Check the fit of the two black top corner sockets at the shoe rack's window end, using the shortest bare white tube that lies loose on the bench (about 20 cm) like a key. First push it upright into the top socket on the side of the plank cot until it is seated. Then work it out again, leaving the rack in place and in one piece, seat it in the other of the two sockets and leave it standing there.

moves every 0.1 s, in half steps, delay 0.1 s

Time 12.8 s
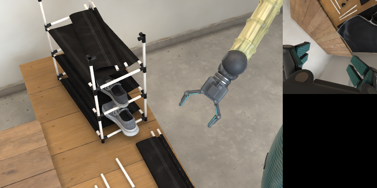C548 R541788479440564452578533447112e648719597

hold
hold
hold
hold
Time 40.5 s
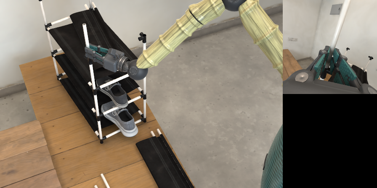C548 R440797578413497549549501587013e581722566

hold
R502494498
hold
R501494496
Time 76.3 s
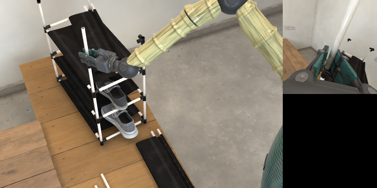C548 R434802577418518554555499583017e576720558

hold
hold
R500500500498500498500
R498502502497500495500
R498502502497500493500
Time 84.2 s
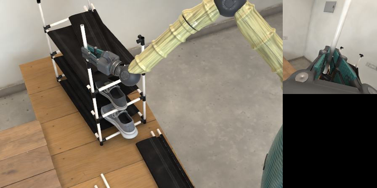C548 R437793575422498562562500578012e573719553

R500494500500504500500
R500492500
R500490498
R500490500
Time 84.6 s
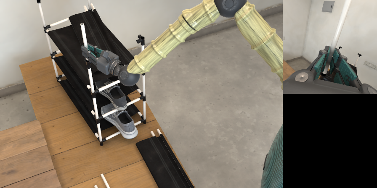C548 R437792575423497564564500577012e573718552

R500490500
R500492498
hold
hold
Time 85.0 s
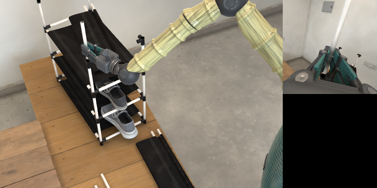C548 R437790575423497564564500577012e574717552

hold
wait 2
R512498503
R527496508
R546494514
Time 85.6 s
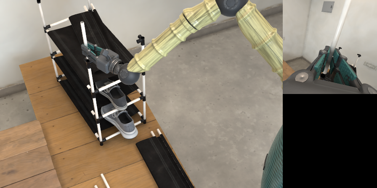C548 R438790575423497564564500577012e574717552

R561492520
R578492525e557474537
R589494532
R594496537
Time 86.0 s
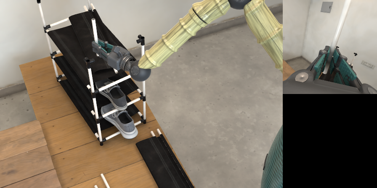C548 R451789578423498564564500577012e584712557

R594498539
R592502539
R591502541e573486543
R593502545e576490545
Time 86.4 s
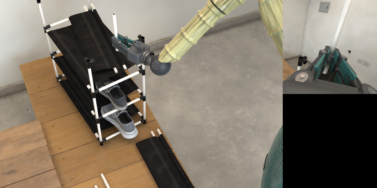C548 R471789585423498564564500577012e599707565

R592504547e576492543
R590508546e576496543
R586510546e575500541
R574510543e568504535
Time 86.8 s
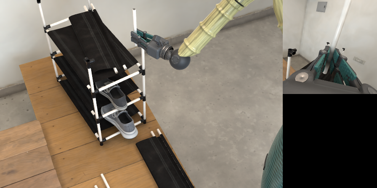C548 R491790594423498564564500577012e616705575

R561508538e557506529
R543506528e540504521
R527506518e524504513
R512504509e511502506
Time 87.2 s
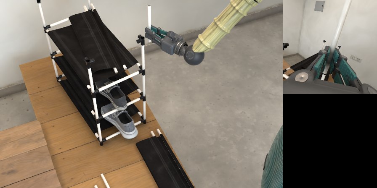C548 R505792602423498564564500577012e629706581

Re503502503
hold
hold
R493498503
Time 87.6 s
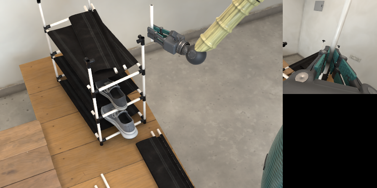C548 R507793603423498564564500577012e630706582

R488496508
R481496512
R476496515
R471498518
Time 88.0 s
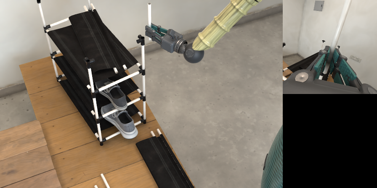C548 R504792605423497564564500577012e629707582

R469498522
R469500520
R477504513
R489508506
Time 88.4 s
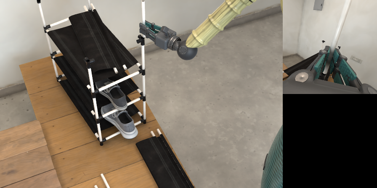C548 R497792610423498564564500577012e625708582

R496508501
hold
hold
hold
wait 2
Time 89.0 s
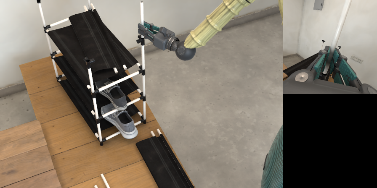C548 R496794611423498564564500577012e623709582

hold
R500500498
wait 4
R500502500
R500506500
R500508500e496508507
R498510500e496510507
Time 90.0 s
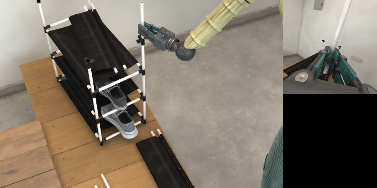C548 R496795611423497564564500577012e623710583

R500512500e495508505
R500512498e495506505
R500512498e493506505
R500516500e493508505
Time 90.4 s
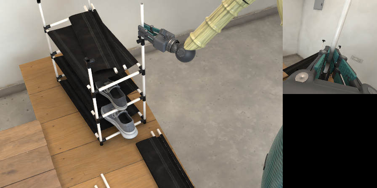C548 R496796611423497564564500577012e622711584

R500518500e493508503
R500520500e493508505
R500520500e493510505
R500522500e493510505
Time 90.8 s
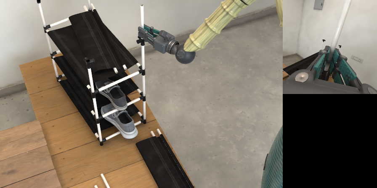C548 R496799610423497564564500577012e621713585

R500524500e491510504
R500524502e490510506
R500526502
R498502502500500500500
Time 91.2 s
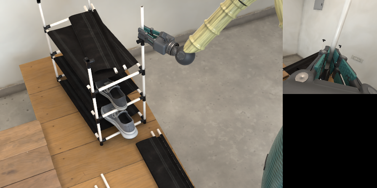C548 R496800610423496564564500577012e620713585

R500502502498500498500
hold
hold
hold
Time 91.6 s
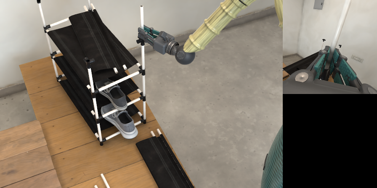C548 R496800611423497564564500577012e620713585

R498502500
hold
hold
R500498498500500498500
R502494498
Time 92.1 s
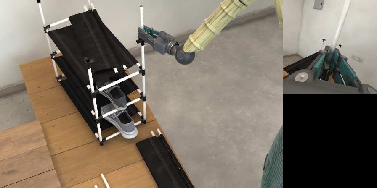C548 R496800611423497564564500577012e620713585

hold
R500494498
hold
hold
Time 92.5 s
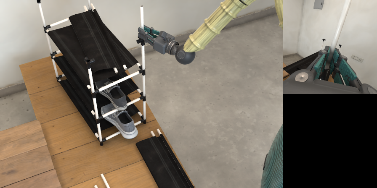C548 R496800611423497564564500577012e621713584

R500496498
R500498498500500500521
hold
hold
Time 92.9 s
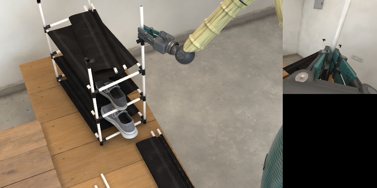C548 R496799611423497564564500577017e620713584

hold
R502502498500500498516
R510502494
R518500485500500500522
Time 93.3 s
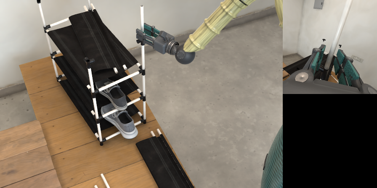C548 R496799611423498564564500577049e621712584

R528498477
R535496471500500500528
R545492463
R555488457500500500533e534482495
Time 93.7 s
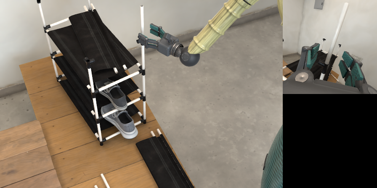C548 R502799606423498564564500577078e624710584

R557486455e538482496
R555484457e535482491
R545486463e529482490
R535486471e524486491
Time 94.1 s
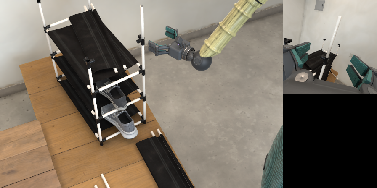C548 R513797597423498564564500577111e631706582

R525488479e518490494
R515492487e511494494
R508496493
hold
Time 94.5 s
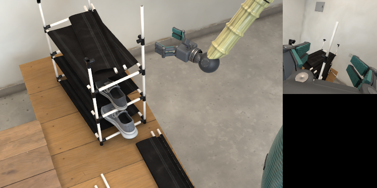C548 R519794592423498564564500577111e636703580

hold
hold
hold
hold
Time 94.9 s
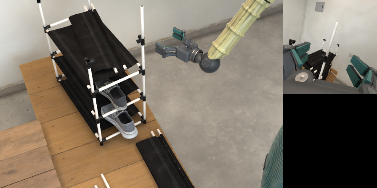C548 R519794591423498564564500577111e636703580

hold
hold
hold
hold
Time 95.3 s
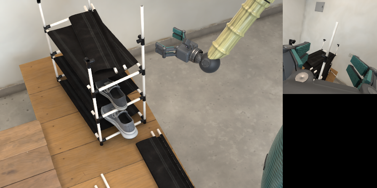C548 R519794591423498564564500577111e636703580

done
